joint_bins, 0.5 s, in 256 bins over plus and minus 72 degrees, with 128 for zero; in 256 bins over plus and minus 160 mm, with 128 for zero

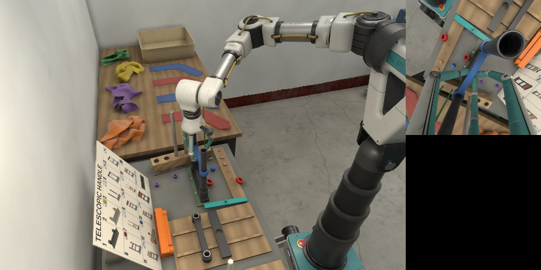R joints 80 41 -98 100 82 -78 50, 569 -180 175, -6 1 -100, 98 17 -5, 12, tips 0 -17 199, 6 7 198, -6 7 198. Torso joints 467. Base. Camera 610 594 951, -6 -76 -65, -100 10 -2

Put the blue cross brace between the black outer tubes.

128 128 128 128 128 128 128 42 128 119 129 137 133 130 118 133 130 128 128 128 128
